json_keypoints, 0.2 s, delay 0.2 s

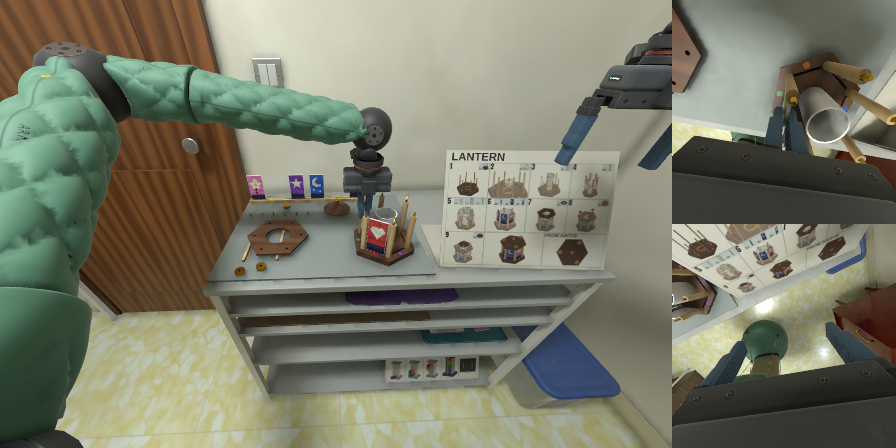R 561 -356 320, 0 0 -100, 0 -100 0, 110. L 652 22 120, 0 0 -100, 19 -98 0, 6. Base. Camera 147 12 446, 80 13 -59, 16 -99 0
{"right": {"points": [561.4, -355.8, 440.4, 561.2, -290.8, 320.4, 561.1, -420.8, 320.5]}, "left": {"points": [652.1, 21.2, 240.0, 654.7, 8.9, 120.0, 649.7, 34.2, 120.0]}, "base": [0.0, 0.0, 0.000]}

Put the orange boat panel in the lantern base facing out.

{"right": {"points": [561.3, -355.8, 440.5, 561.1, -290.8, 320.5, 560.9, -420.8, 320.6]}, "left": {"points": [652.1, 21.3, 271.1, 655.1, 7.8, 151.1, 649.7, 35.2, 151.2]}}
